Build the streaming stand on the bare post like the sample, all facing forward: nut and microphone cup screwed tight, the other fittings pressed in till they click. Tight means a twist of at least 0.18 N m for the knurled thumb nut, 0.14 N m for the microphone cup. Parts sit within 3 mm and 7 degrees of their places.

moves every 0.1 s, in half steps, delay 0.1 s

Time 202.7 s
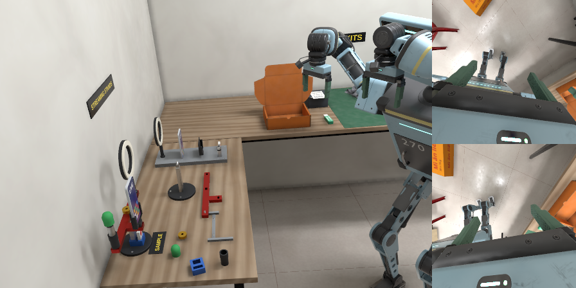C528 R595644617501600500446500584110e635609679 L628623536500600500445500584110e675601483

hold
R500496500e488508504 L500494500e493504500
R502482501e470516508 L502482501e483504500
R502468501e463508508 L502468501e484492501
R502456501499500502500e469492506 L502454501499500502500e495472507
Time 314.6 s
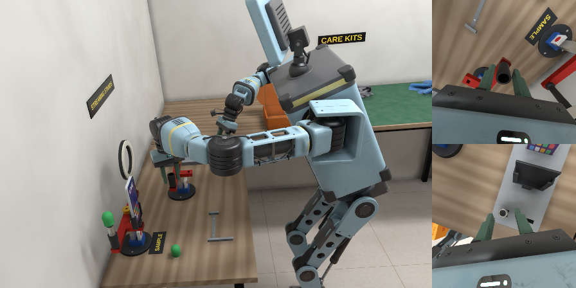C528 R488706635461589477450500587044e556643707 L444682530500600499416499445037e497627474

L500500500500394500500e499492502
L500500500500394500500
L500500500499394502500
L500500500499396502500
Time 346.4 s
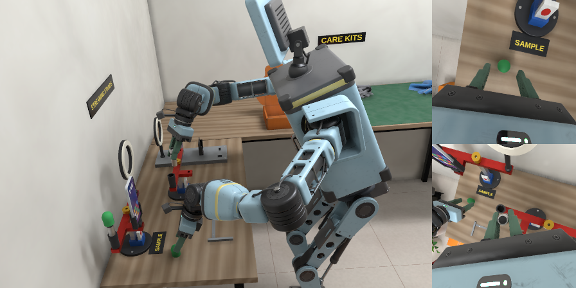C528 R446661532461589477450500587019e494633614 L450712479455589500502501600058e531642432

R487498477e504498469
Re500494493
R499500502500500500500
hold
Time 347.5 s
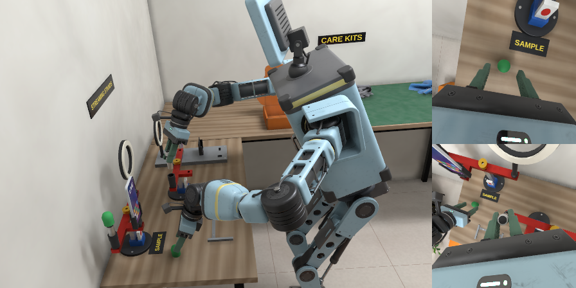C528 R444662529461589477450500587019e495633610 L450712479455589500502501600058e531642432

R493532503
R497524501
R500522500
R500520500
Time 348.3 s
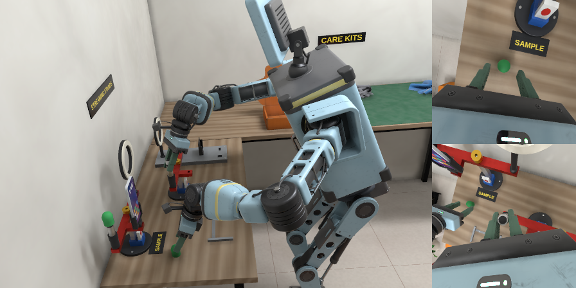C528 R443669529461589478450499587019e495637611 L450712479455589500502501600058e531642432

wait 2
R500504500
R500510500
R500514500
R500514500
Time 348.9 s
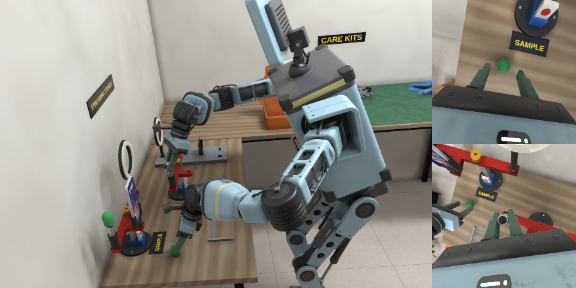C528 R443671529461589478450499587019e495637611 L450712479455589500502501600058e531642432

R500514500
R499512502
R499514502
R497518501
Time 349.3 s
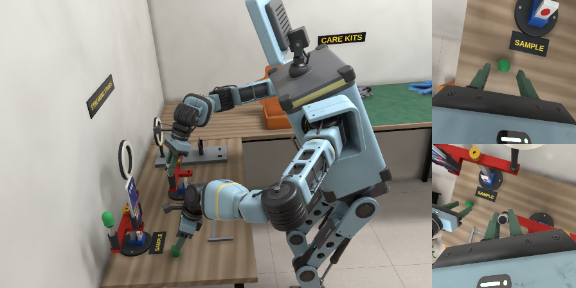C528 R443672529460589478450499587019e495638611 L450712479455589500502501600058e531642432

R497524501
R497528501
hold
R497528501
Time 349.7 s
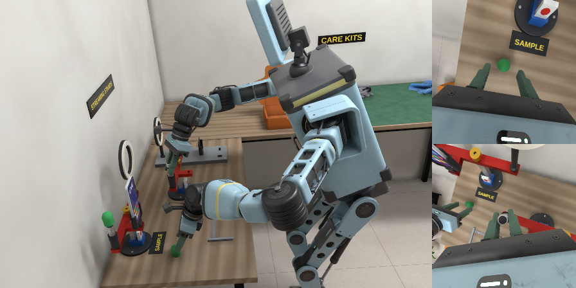C528 R443672529460589477450499587019e495638611 L450712480455589500502501600058e531642432

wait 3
R497520501
R497512501
R497504501
R497498501
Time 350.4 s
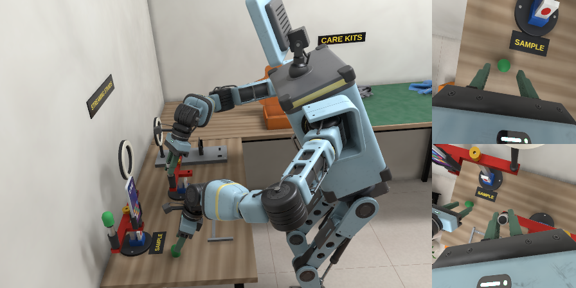C528 R443672529460589477450499587019e495638612 L450712479455589500502501600058e531642432

R498496499
Re503502492
hold
hold
hold
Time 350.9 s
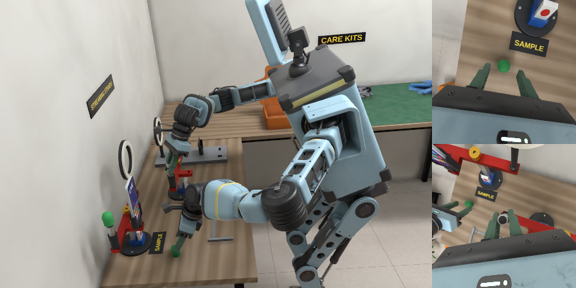C528 R443672529460589478450499587019e495639611 L450712479455589500502501600058e531642432

hold
hold
R498498499
R498500499501502498517
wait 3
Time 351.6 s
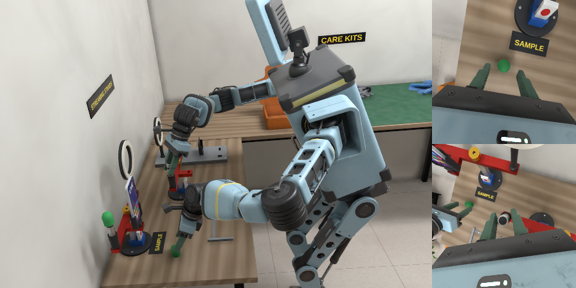C528 R443672529461589478451499587036e495639611 L450712479455589500502501600058e531642432

hold
hold
R513484509
R527470516
R533462523
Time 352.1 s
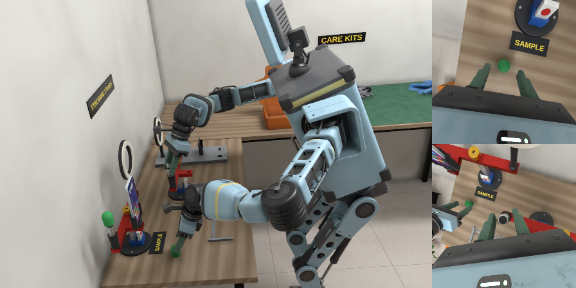C528 R445670530461589478451499587036e495638613 L450712479455589500502501600058e531642432

R536464529
R533484552501506498500
R527506577501510498540
R523522594501512498540
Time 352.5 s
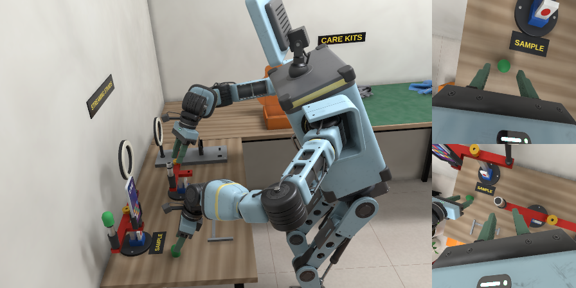C528 R452665540460590480453499588036e493638625 L450712479455589500502501600058e531642432

R521528600500514500540e506532589
R519532600500514500540e514536590
R517536599499512497537e519532588
R518534597499512497500e525526587
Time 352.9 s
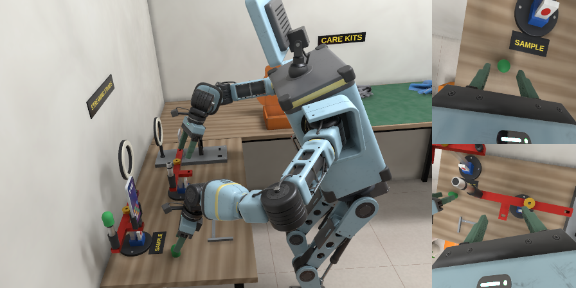C528 R456670558459589483461499592082e495643640 L450712479455589500502501600058e531642432

R517536599501514498500e530526586
R515536598501514498500
R515536598501514498500
R515536598501512498500
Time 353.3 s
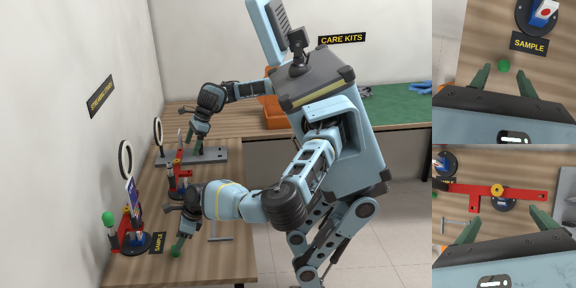C528 R461678583458590487471500596104e504650664 L450712479455589500502501600058e531642432

R516536596501512498500
R515538598501514498500
R515538598500514500500
R515538598500514500500
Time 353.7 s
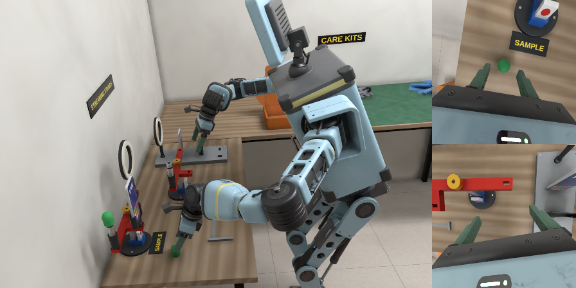C528 R464687604458590492481500598104e516652681 L450712479455589500502501600058e531642432

R514538597501514498500
R514538597501512498500
R514538597500512500500 L497504501
R511540593500512500500 L490524500499498502500
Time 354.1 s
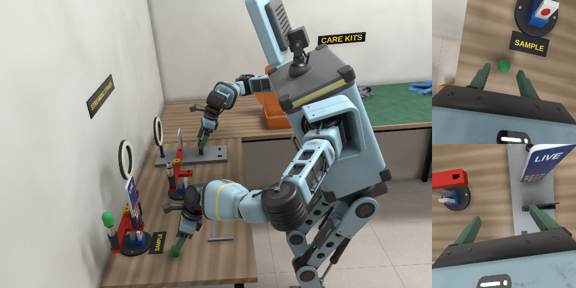C528 R467695625458591496491500600104e532651695 L450712479455589500502501600058e531642432

R509540586500512500500 L483546500501496503485
R502536567501510498500 L483552500
R498526542501506498500 L487542498
R498514520500504500500 L493524500
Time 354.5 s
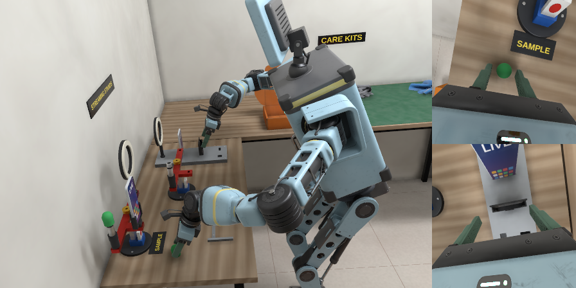C528 R468703642458591499498500600104e542650701 L447721479454589500500500600043e528647435

hold
hold
L500502500500500500460
L500502500500500500460
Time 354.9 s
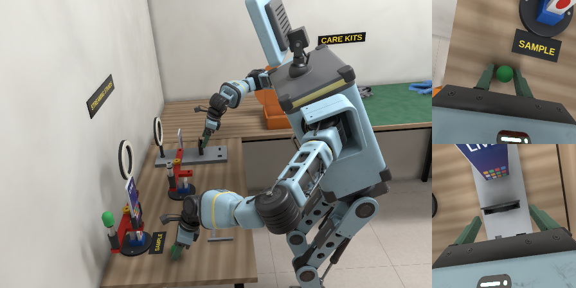C528 R468704643458591500500500600104e543650701 L446723479454589500500501600036e528647435

L500500500500500500469
hold
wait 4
L501478503
L500452507
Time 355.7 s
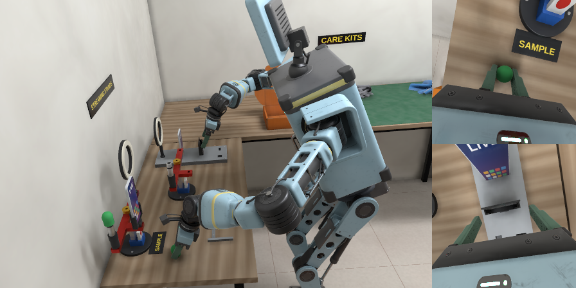C528 R468704643458591500500500600104e543650701 L446721480454589500500501600030e528647435

L499428519e495466497
L499414533
L497408544
R500502500 L496410551501500498500
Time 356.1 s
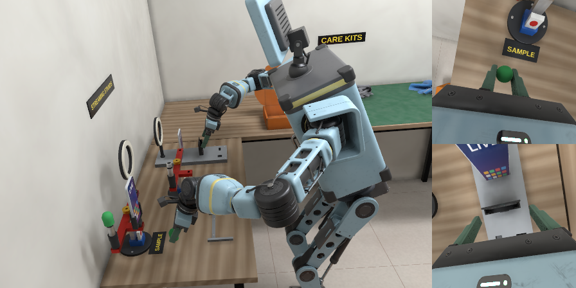C528 R468704643458591500500500600104e543650701 L446706485454589500500501600030e527641434

L496410558
L497412561
L497414561
L496414563
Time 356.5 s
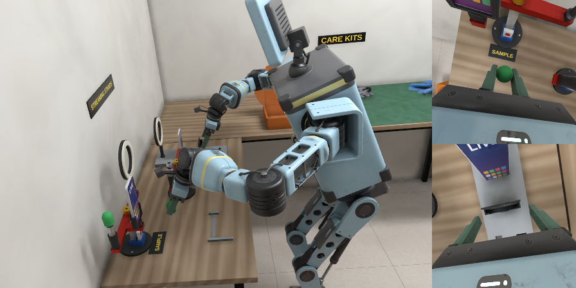C528 R468704643458591500500500600104e542650701 L445684499454589500500500600030e519633440

L496416565
L496416565e461458543
L495418567e463452547
L495420567e462460552
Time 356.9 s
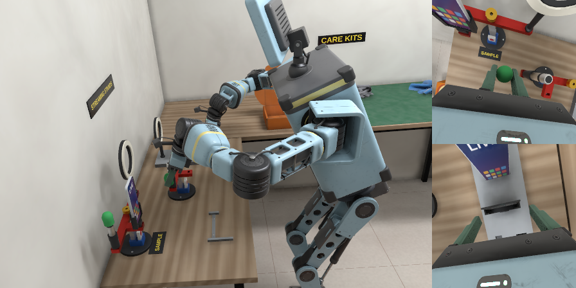C528 R468704643458591500500500600104e543650701 L444666513454589500500500600030e511625449

L496426570e464462556
L497438568
L496464555
L499502536
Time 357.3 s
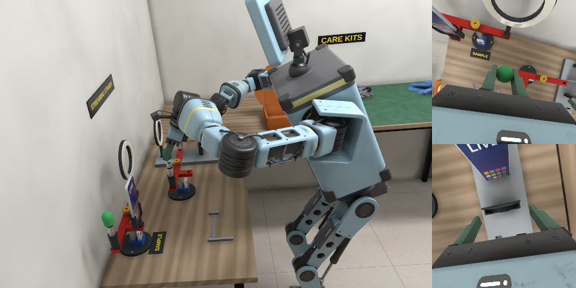C528 R468704643458591500500500600104e543650701 L443653528454589500500500600030e504618461

L499508516
hold
hold
hold
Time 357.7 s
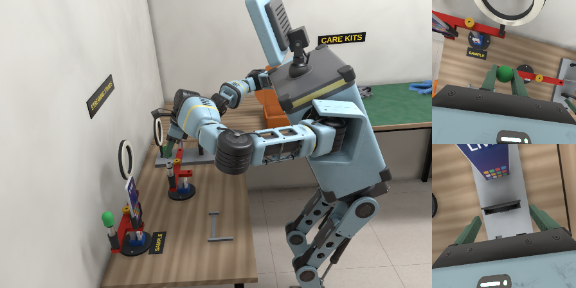C528 R468704643458591500500500600104e543650701 L443654530454589500500500600030e503618462

hold
L500502500
hold
L500500500
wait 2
L499516502
L498530503
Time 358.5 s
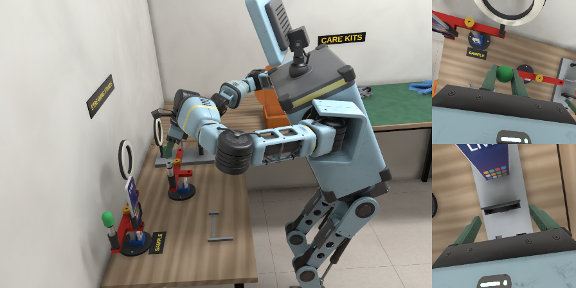C528 R468704643458591500500500600104e543650701 L443654530454589500500500600030e503618462

L498534503
L499526502
L500522500
L501520498
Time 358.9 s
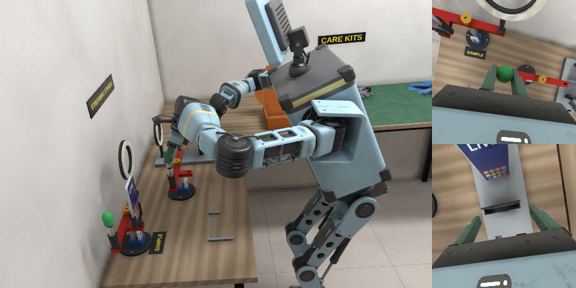C528 R468704643458591500500500600104e543650701 L443661530454589500500500600030e503621462

L500512500
L500504500
hold
hold
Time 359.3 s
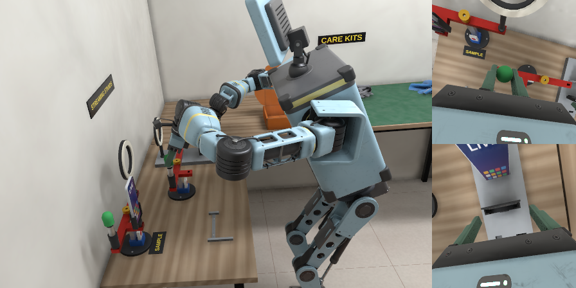C528 R468704643458591500500500600104e543650701 L443663530454589500500500600030e503623462

hold
L500504500
L500510500
L500514500
L500512500
L500514500
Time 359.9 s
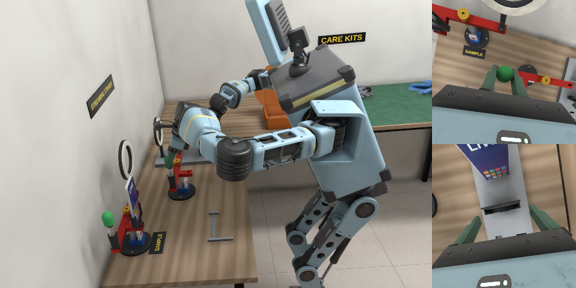C528 R468704643458591500500500600104e543650701 L443665530454589500500500600030e503623462

L500520500
L500524500
L498528499
hold
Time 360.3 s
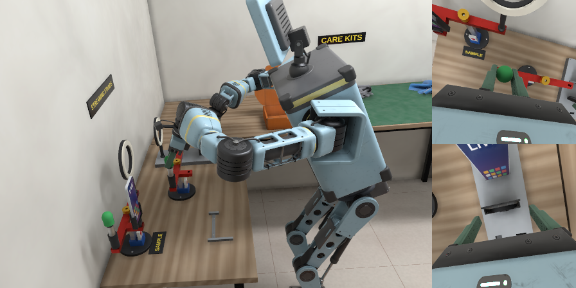C528 R469704643458591500500500600104e543650701 L443665530453588500500499600030e503624461

L501528498498500496500
hold
L500528500
hold
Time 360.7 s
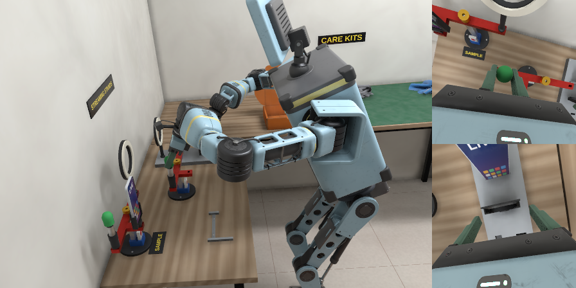C528 R469704643458591500500500600104e543650701 L443665530452588500500500600030e503624461

hold
L501520498
L501512498
L500504500
L500498500
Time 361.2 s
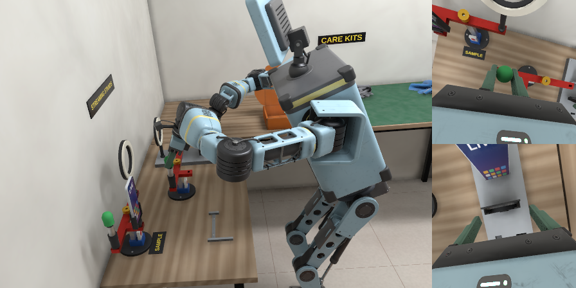C528 R468704643458591500500500600104e543650701 L443665530453588500500500600030e502624462

L501496498
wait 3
L500496500
hold
hold
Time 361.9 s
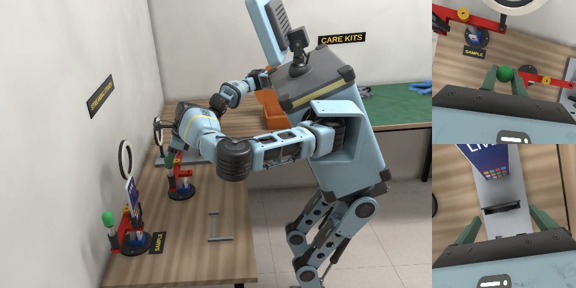C528 R468704643458591500500500600104e543650701 L443665530454589500500500600030e502623462

L501498498
L501500498500500500516
hold
hold
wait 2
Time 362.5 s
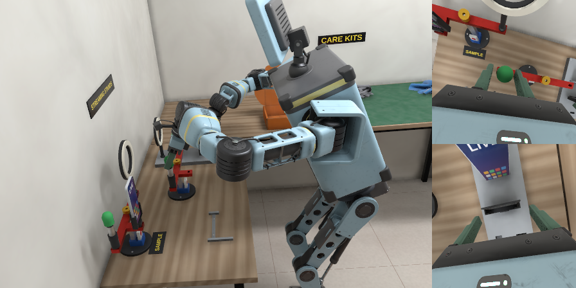C528 R468704643458591500500500600104e543650701 L443665530454589500500500600046e503623462

hold
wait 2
L516484501
L533468501
L544456499
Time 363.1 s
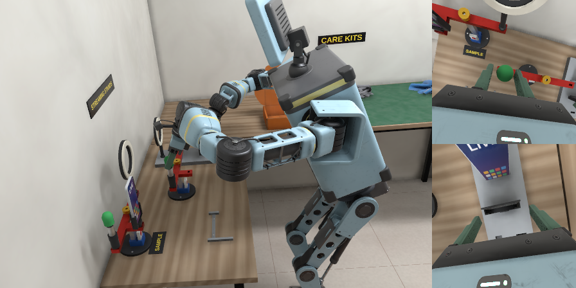C528 R468704643458591500500500600104e543650701 L445663530454589500500500600046e503622461

L549460492
L554482464
R498504499 L556504436
R492518497 L558518419
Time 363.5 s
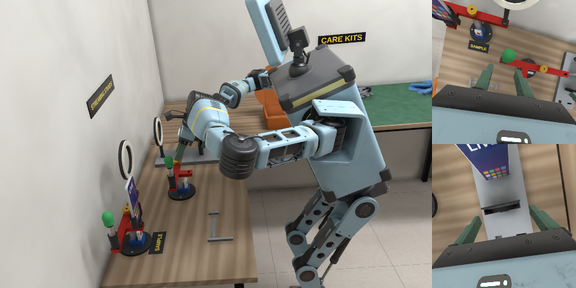C528 R468704643458591500500500600104e542650701 L456657525454589500500500600046e509620452

R483532496500500500487 L558520419
R480534498 L548516438e557504442
R480528501 L534508458e543502459
R489516502 L518504478e522500481
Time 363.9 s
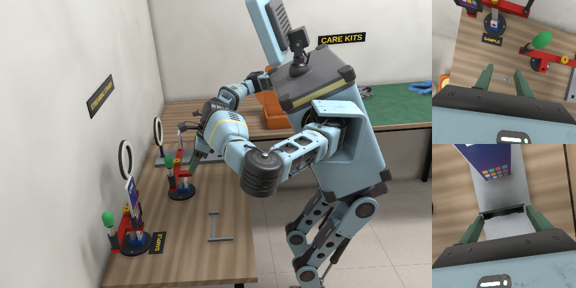C528 R465710642458591500500500600091e540653699 L468660510454589500500500600046e522622438

R497506501 Le505502496
hold
R503504499500500500460
R500498500500500500460
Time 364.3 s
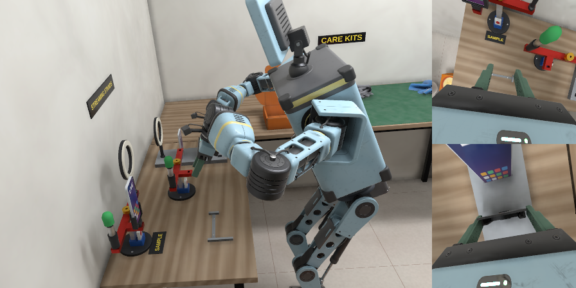C528 R464712643458591500500500600091e540653699 L469661508454589500500500600046e522622437

R500500500500500500460
R500500500500500500490
R500500500500500500490
R500500500500500500490
hold
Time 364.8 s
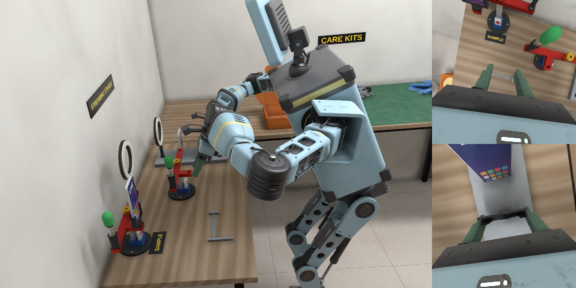C528 R464712643458591500500500600079e540653699 L469660508454589500500500600046e522622437

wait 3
R500480500
R499458494
R498448472
R496448446
R496450422
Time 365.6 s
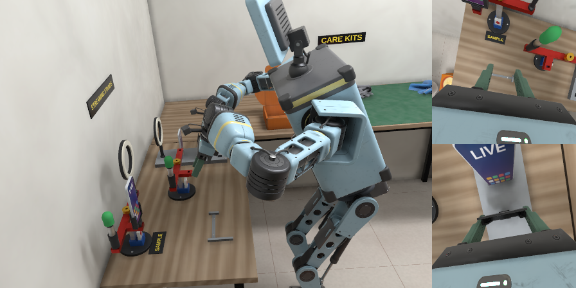C528 R464704640458591500500500600079e538652698 L469660508454589500500500600046e522622437

R491450407
R490452401
R491454399
R491456399
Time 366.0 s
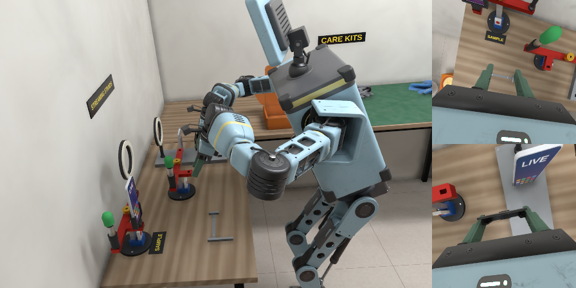C528 R462694621458591500500500600079e524654688 L469660508454589500500500600046e522622438

R491458399
R494460399498500499500
R493460398
R493460398
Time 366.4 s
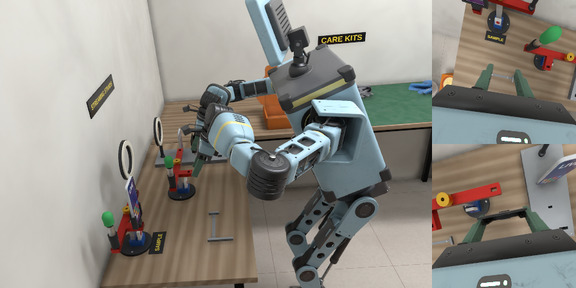C528 R460683596458591500500500600079e505652665 L469660508454589500500500600046e522622438

R493460398e450462410
R493462398e456450412
R493462398e465442410
R493466398e473444409
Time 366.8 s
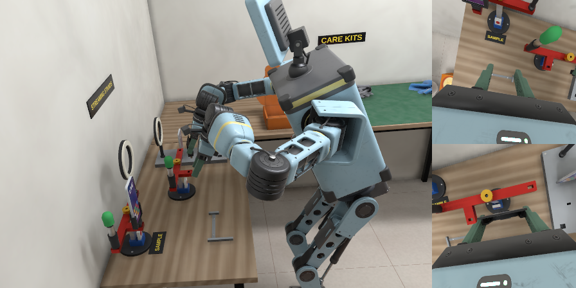C528 R459675574458591500500500600079e496642645 L469660508454589500500500600046e522622438

R492470402
R494484423
R496494449
R497500476
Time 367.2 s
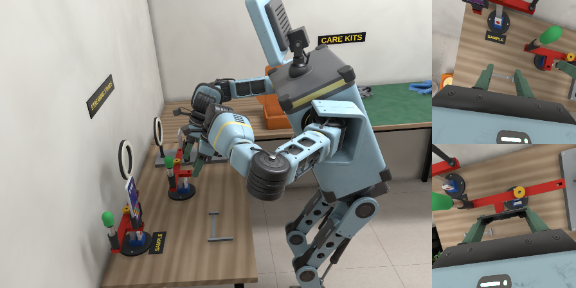C528 R457670555458591500500500600079e493636629 L469660508454589500500500600046e522623437

hold
hold
hold
hold
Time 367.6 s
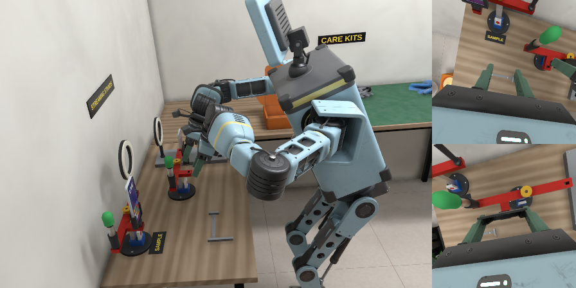C528 R457670554458591500500500600079e493636628 L469660508454589500500500600046e522623437

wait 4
R501514498
R503530499503498499500
R503532499
R502526501502500501500
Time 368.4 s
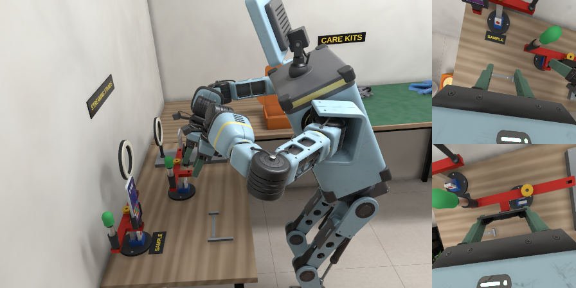C528 R457674554458591501499499600079e493638628 L469660508454589500500500600046e522623437

R502522501
R500518500
R500510500
R500504500
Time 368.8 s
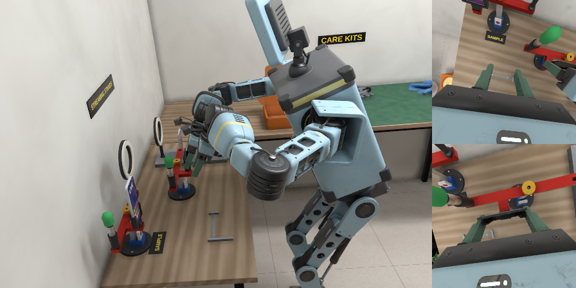C528 R458678554457590501499499600079e494640628 L469660508454589500500500600046e522623437

hold
hold
hold
R500506500
R500512500
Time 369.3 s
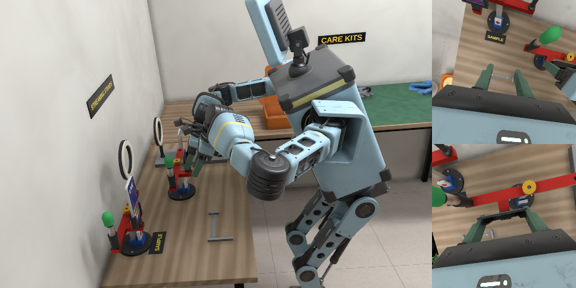C528 R458679554457590501499499600079e494640628 L469660508454589500500500600046e522623437

R499514502
R499512502
R500516500
R500520500
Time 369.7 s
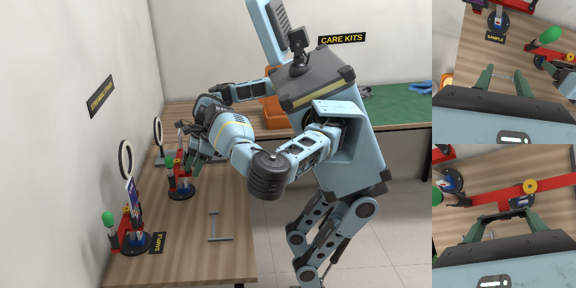C528 R458680554457590501499499600079e494641629 L469660508454589500500500600046e522622437

R499524502
R499528502
R499528502
hold
hold
